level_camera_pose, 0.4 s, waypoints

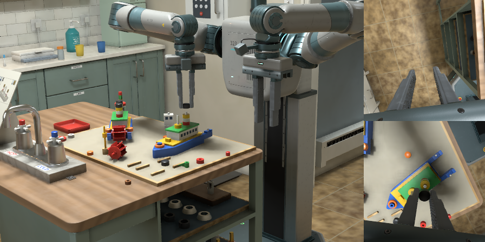R 1 454 1816, 0 100 0, 100 0 9, 24. L 209 401 1411, 0 100 0, -65 0 76, 40. Base. Camera 611, -1 27 96, 100 3 0
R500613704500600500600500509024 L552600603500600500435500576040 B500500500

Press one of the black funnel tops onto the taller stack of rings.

R500615705500600500600500509000
